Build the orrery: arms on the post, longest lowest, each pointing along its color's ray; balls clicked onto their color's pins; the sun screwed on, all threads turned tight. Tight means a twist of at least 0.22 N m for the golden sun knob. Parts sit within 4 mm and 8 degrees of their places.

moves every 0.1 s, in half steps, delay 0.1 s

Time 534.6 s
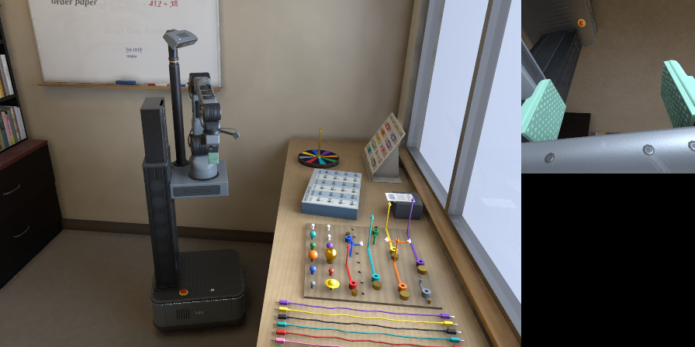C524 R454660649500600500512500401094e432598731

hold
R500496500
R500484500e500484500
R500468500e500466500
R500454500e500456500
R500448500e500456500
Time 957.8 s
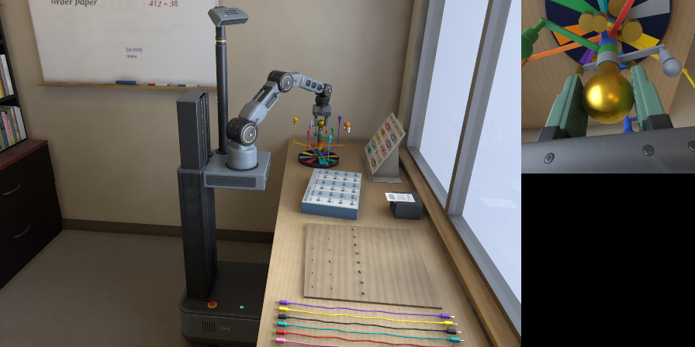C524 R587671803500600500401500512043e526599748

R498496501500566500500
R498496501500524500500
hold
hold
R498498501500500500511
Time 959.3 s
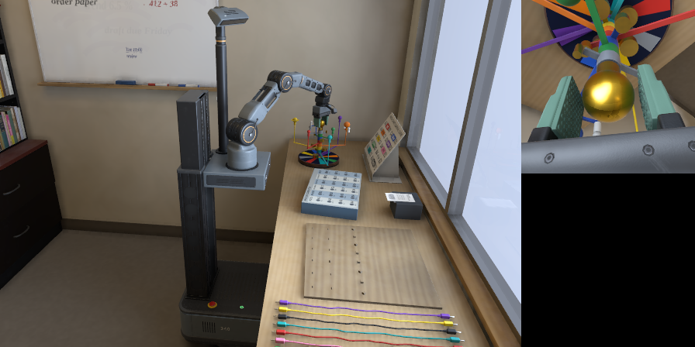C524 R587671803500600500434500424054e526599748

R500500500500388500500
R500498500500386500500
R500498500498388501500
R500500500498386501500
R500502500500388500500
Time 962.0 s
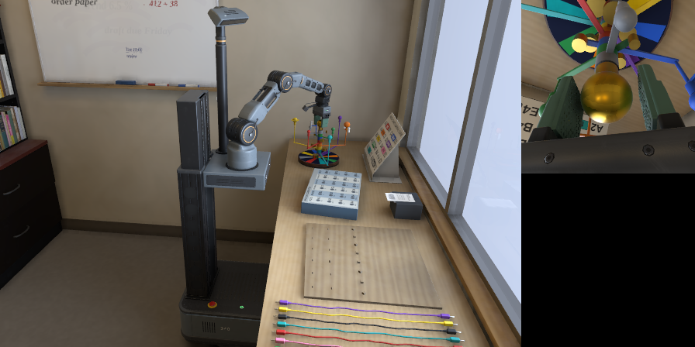C524 R587671803500600500451500587054e526599748

hold
hold
hold
R498500501500508500492
R498500501500546500500
R498500501502590499500
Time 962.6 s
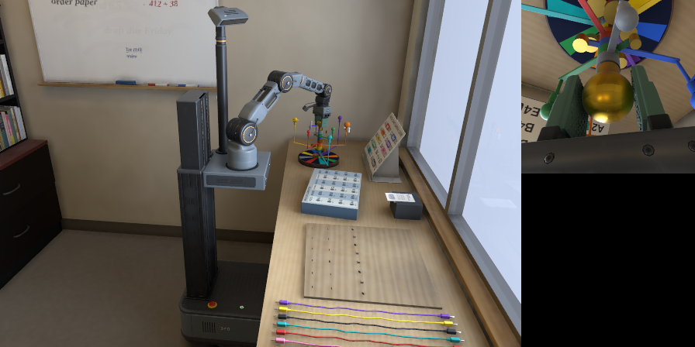C524 R587671803500600500453500588043e526599748

R498500501502610499500
R498500501500614500500
R498500501501616502500
R498500501501614502500
R498498501502614499500
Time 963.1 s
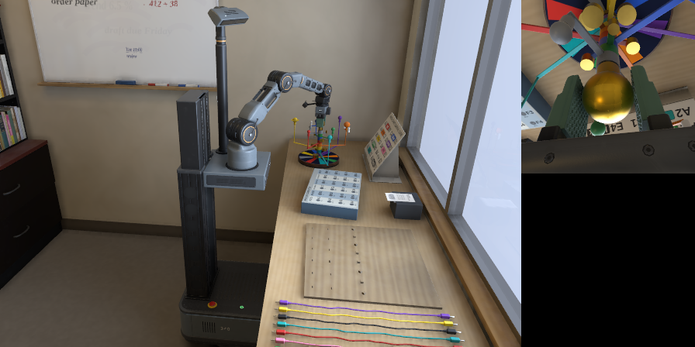C524 R587671803500600500543500590043e526599748

R498498501502614499500
R498498501502614499500
R498498501502614499500
R498498501502614499500
R498498501502614499500
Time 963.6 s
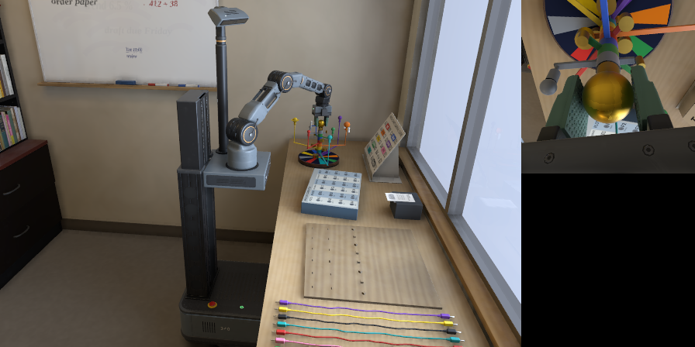C524 R587671803500600500600500509043e526599748

R498498501502616499500
R498498501500616500500
R498498501500614500500
R498498501500614500500
R498498501500616500500
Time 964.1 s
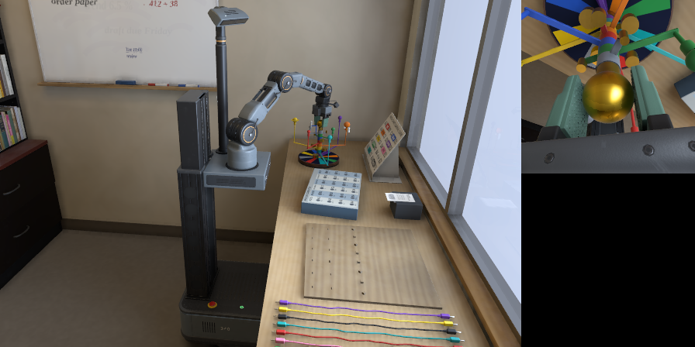C524 R587671803500600500558500419043e526599748

R498498501500616500500
R498498501500614500500
R498498501500612500500
R498498501500614500500
R498498501500614500500
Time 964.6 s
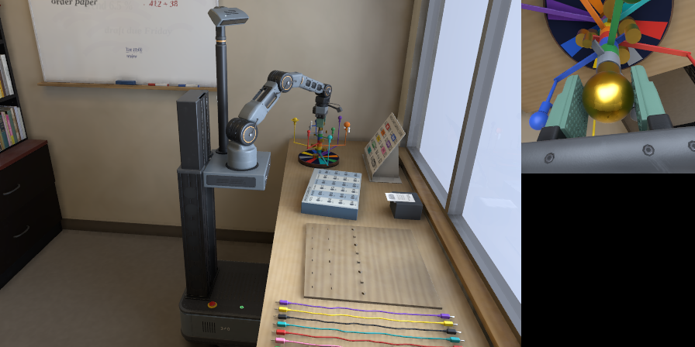C524 R587672803500600500458500409043e526599748

R498498501500616500500
R498498501500616500500
R498498501500614500500
R498498501500614500500
R498498501500614500500
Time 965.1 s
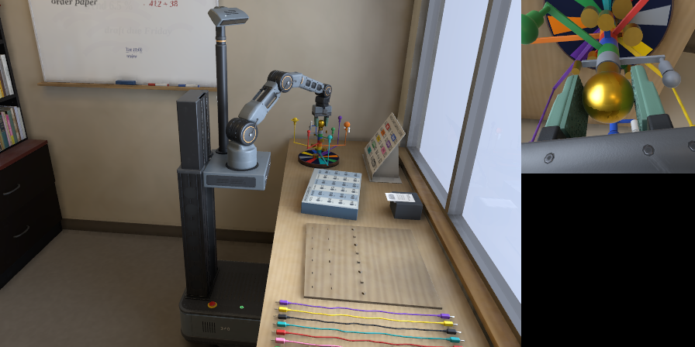C524 R587672803500600500400500490043e526599748

R498498501500608500500
R498498501500570500500
hold
hold
R498498501500502500500
